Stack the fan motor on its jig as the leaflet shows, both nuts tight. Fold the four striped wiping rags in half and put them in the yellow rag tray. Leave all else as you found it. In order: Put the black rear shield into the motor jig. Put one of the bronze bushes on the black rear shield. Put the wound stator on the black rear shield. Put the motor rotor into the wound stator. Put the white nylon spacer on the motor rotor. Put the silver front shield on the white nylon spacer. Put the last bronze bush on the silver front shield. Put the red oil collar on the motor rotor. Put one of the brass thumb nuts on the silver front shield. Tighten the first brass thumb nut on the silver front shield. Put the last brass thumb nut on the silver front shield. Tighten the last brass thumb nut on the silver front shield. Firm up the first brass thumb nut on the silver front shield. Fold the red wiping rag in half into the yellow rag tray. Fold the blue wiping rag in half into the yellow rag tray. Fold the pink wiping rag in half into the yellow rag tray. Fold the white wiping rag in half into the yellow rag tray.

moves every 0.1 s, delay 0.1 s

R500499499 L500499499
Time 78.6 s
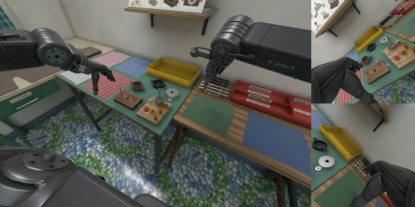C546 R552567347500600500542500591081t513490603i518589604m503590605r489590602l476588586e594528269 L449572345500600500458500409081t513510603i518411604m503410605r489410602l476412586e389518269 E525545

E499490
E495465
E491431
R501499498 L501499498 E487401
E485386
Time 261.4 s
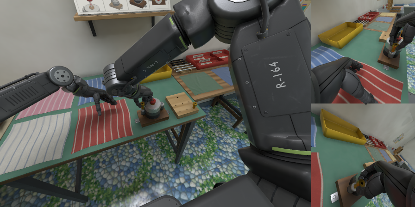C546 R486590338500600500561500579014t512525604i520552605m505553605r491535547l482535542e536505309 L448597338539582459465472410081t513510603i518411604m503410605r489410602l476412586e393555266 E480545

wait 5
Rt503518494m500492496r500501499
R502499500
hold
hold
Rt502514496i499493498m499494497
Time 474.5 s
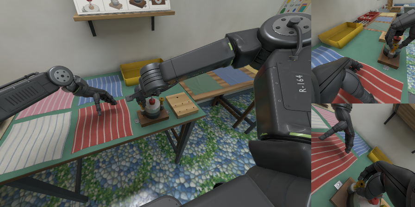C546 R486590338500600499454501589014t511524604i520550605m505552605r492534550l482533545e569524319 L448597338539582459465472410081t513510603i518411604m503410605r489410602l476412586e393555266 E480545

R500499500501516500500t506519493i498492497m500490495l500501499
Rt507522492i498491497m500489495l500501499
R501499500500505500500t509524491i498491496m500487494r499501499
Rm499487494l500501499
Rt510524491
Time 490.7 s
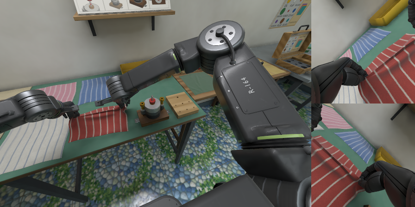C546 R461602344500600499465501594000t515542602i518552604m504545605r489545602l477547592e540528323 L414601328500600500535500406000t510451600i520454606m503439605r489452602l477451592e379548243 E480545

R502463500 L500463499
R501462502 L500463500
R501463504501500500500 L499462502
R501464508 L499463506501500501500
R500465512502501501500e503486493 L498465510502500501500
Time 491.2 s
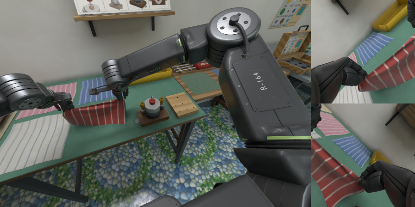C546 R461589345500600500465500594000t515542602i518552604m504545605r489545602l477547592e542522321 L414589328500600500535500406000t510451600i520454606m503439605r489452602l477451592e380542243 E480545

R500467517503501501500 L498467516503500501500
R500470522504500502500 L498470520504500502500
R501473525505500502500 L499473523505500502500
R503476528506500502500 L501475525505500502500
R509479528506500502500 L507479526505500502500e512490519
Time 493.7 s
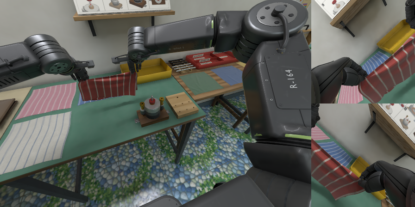C546 R475570369494599515466483593000t515542602i518552604m505545605r489545602l477547592e558519319 L429570351495598516534517408000t510451600i520454606m503439605r489452602l477451592e392534261 E480545

hold
B501499500
B505493500
B512483500
B520472500
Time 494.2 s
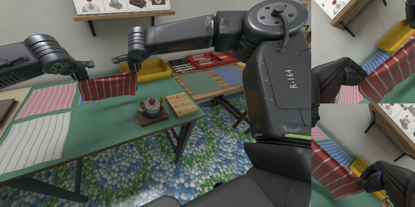C546 R475570369494599515466483592000t515542602i518552604m505545605r489545602l477547592e559519320 L429570351495598517534517408000t510451600i520454606m503439605r489452602l477451592e393534262 E480545

B526464500
B531456500
B535451500
R502498499501500500500 B538447500
B539446500
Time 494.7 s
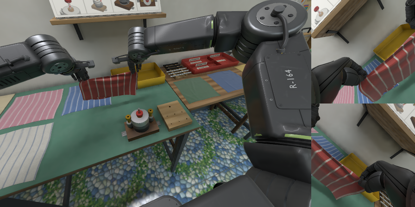C546 R475570369494599515466484593000t515542602i518552604m505545605r489545602l477547592e561519322 L429570351495598516534517408000t510451600i520454606m503439605r489452602l477451592e395534264 E480545

B539446500
B537449500
B533454500
B528461500
R500498497 B522469500
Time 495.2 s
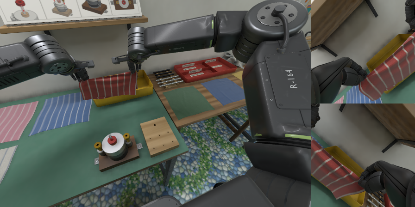C546 R475570368494599516466483592000t515542602i518552604m505545605r489545602l477547592e558519318 L429570351494599516534517408000t510451600i520454606m503439605r489452602l477451592e392534260 E480545

B516478500
B508489500
hold
hold
hold
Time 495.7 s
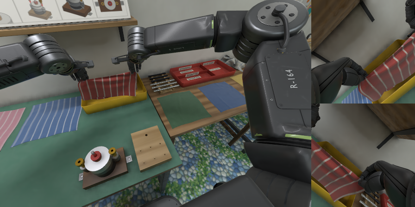C546 R475570368494599516466483592000t515542602i518552604m505545605r489545602l477547592e558519318 L428570351494599516534517408000t510451600i520454606m503439605r489452602l477451592e392534260 E480545

hold
hold
hold
hold
R500499498 L500499498
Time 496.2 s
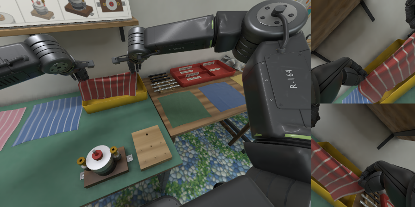C546 R475570369494599516466483592000t515542602i518552604m505545605r489545602l477547592e558519318 L429570351495599516534517408000t510451600i520454606m503439605r489452602l477451592e392534261 E480545

E503500
E521495
E548488
E572482
E576481
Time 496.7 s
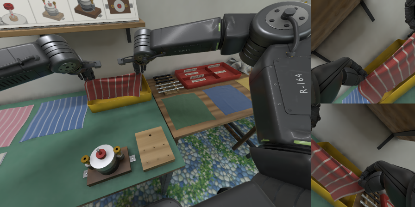C545 R485571370495599516472483595000t515542602i518552604m505545605r489545602l477547592e564519314 L438570356496598517528517405000t510451600i520454606m503439605r489452602l477451592e395534269 E484544

E557486
hold
hold
hold
hold
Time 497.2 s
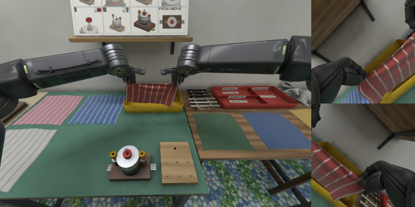C541 R524572368500599517499483599000t515542602i518552604m505545605r489545602l477547592e585521293 L474572368500598517501517402000t510451600i520454606m503439605r489452602l477451592e410536295 E500540

hold
hold
hold
hold
hold
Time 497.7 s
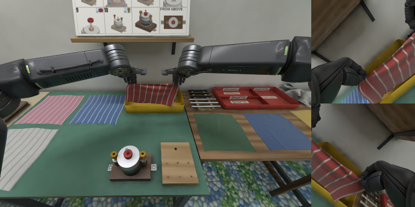C541 R524572368500599517499483599000t515542602i518552604m505545605r489545602l477547592e585521293 L475572368500598517500517402000t510451600i520454606m503439605r489452602l477451592e410536296 E500540

hold
hold
hold
R502498504501500500500 L500499504501500500500
R503497509 L501498510
R504498517502500500500 L502499517502500500500
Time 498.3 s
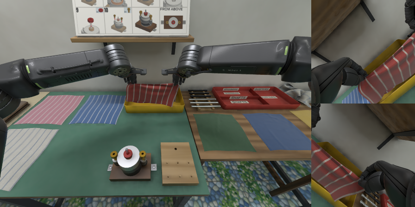C541 R524572368500599517499483599000t515542602i518552604m505545605r489545602l477547592e585521293 L475572368500598517500517402000t510451600i520454606m503439605r489452602l477451592e410536296 E500540

R505500521503500500500 L503501521503499501500
R504508519503500500500 L502509520
R503516514503500500500 L501517515
R502523508 L500524509502500500500
R502527505 L499528505
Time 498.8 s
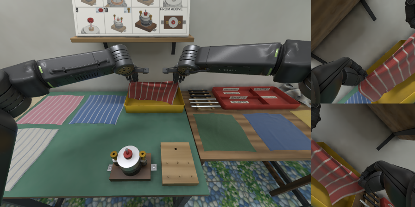C541 R525574375500598520499480598000t515542602i518552604m505545605r489545602l477547592e584523295 L476573375500598520501520402000t510451600i520454606m503439605r489452602l477451592e414538298 E500540

R501529505 L499528505e502513504
R501529507 L499529506e503512504
R501528510501500500500 L499527510501500500500
R501526514 L499527513
R501525516502500500500 L499525516502500500500
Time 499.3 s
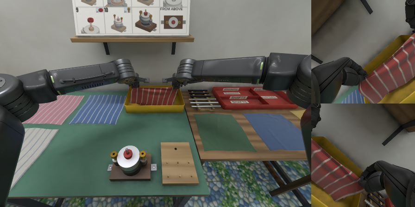C541 R525584378500598521499479598000t515542602i518552604m505545605r489545602l477547592e583529298 L476584378500598521501521402000t510451600i520454606m503439605r489452602l477451592e415542300 E500540

R501523518 L499524517
R501523519502500500500 L498523519
R501522520 L499522520502500500500
R501521521502500500500 L499521521
R501520521 L499521521502499500500
